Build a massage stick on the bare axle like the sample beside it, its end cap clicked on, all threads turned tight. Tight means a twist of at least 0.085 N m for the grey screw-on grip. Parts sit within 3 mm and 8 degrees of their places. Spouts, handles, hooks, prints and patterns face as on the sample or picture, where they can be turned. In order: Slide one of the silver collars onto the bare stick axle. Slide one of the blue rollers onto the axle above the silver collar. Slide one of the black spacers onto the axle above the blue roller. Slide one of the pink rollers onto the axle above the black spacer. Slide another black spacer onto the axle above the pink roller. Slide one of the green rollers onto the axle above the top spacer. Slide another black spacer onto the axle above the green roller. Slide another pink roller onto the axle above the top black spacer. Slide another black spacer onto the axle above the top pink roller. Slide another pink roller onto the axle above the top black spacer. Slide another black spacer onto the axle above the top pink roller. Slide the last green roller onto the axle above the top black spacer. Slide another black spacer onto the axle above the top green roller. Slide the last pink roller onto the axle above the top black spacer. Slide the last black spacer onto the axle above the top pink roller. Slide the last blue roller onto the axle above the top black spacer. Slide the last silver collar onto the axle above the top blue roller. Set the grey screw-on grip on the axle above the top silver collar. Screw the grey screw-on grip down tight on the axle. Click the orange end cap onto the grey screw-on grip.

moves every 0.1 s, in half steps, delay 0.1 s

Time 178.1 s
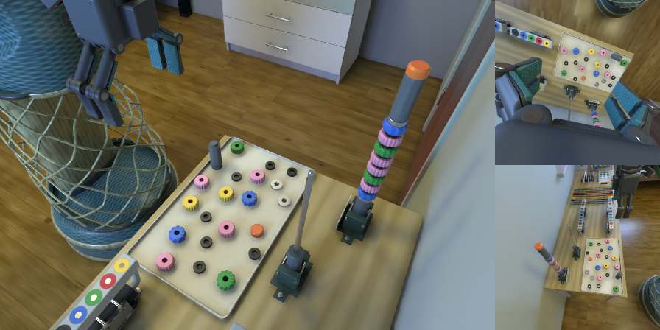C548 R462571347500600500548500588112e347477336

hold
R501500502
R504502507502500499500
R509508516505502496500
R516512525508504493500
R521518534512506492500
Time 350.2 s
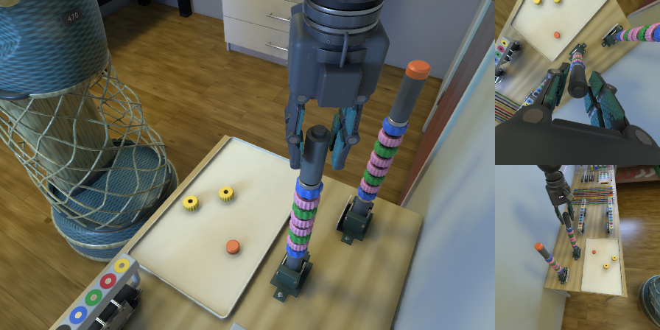C548 R519574325500600500599500517037e399525325

R501500502500396500500
R501498502498396501500
R501498502498396501500
R501500502500396500500
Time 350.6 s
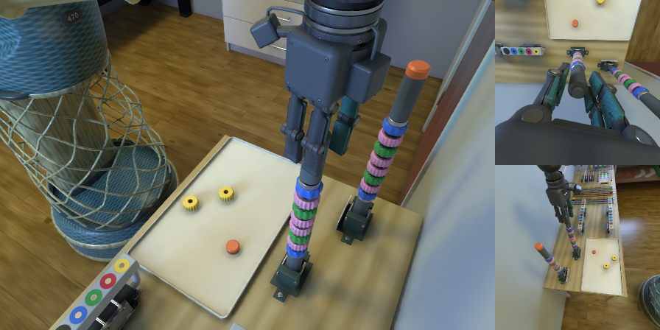C548 R519574325500600500557500582037e399528324

R501500502500406500500e502522493
R500500500500444500500
hold
hold
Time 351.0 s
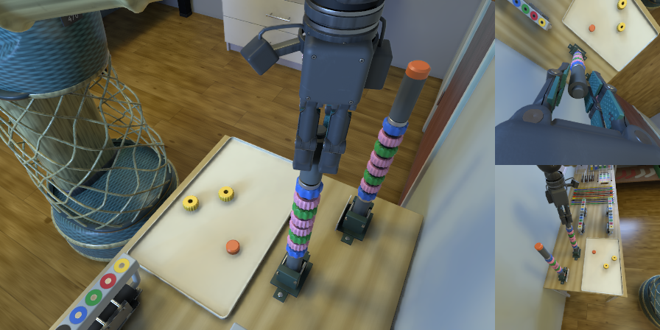C548 R519574325500600500516500599037e400531323

R499498502498500501479
hold
hold
R500500500
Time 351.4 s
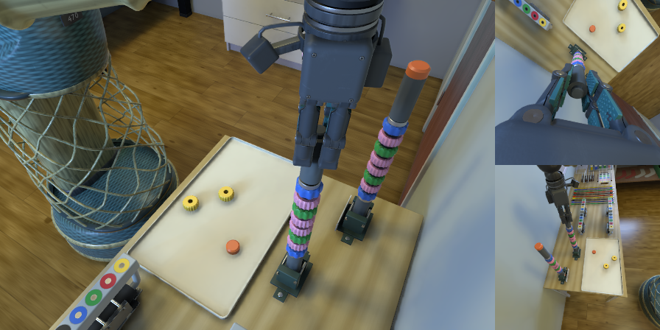C548 R519574325500600500516500599026e400530323

hold
R500500500500526500500
R500500500500568500500e502484506
R500500500500592500500
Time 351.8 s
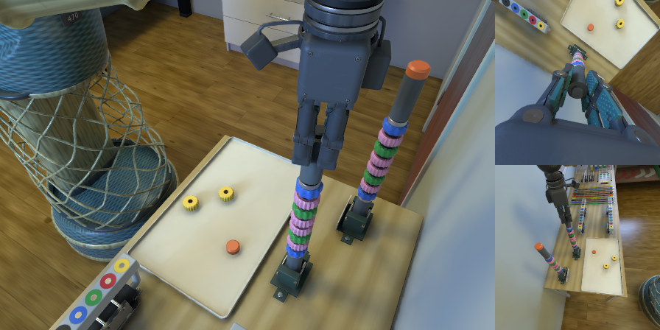C548 R519574325500600500539500592026e400529324

R500500500502600499500
R500500500502600499500
R500500500502602499500
R500500500501604498500
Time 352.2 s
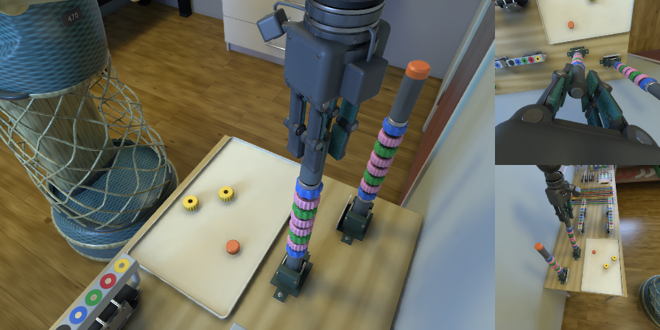C548 R519574325499600500592501539026e400525325

R500500500499604498500
R500500500499604498500
R500500500499604498500
R500500500499604498500
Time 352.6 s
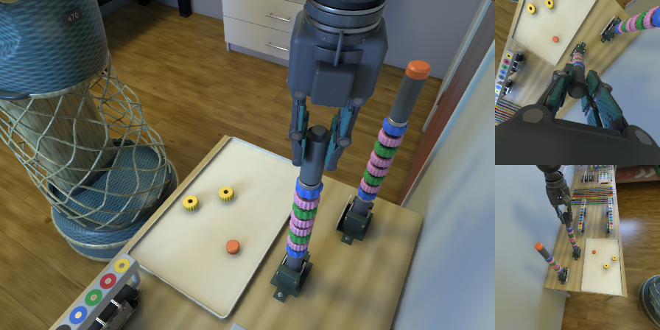C548 R519574325499600500592501462026e399522326

R500500500499604498500
R500500500499604498500
R500500500499604498500
R500500500499606498500
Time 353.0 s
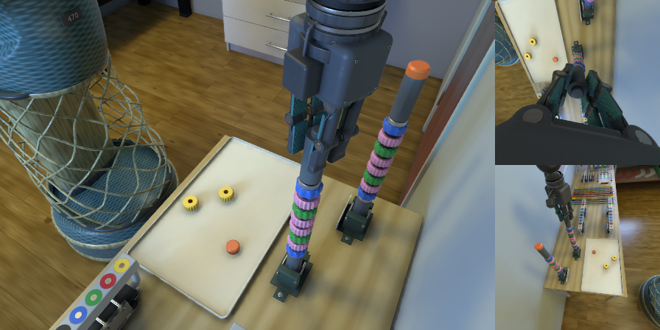C548 R519574325499600501538501407026e399518328

R500500500499606498500
R500500500499604498500
R500500500498604499500
R500500500498604499500
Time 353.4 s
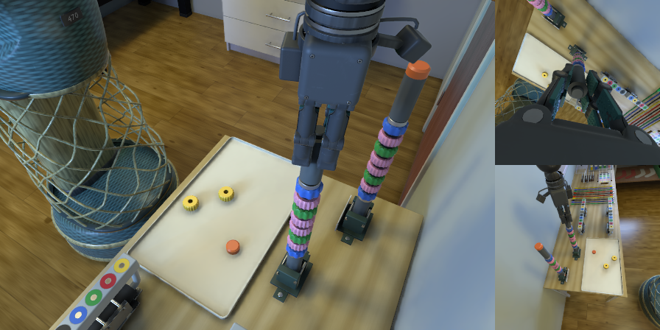C548 R519574325500600501460500409026e399514330

R500500500499604498500
R500500500498604501500
R500500500498604501500
R500500500500604500500
